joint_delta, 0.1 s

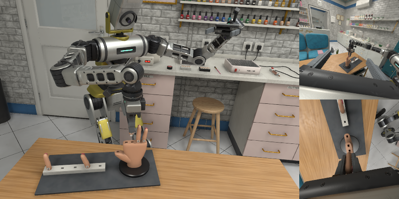R joints 87 36 -75 73 -97 102 151, 543 -237 201, 0 0 -100, -90 44 0, 17. L joints 65 52 -11 80 -50 86 -43, 469 277 498, 23 -97 -7, -97 -23 -7, 110. Torso joints 368. Base. Camera 1105 -602 651, -70 55 -45, 59 80 6

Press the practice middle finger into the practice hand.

R500499501501500500517483 B500500500
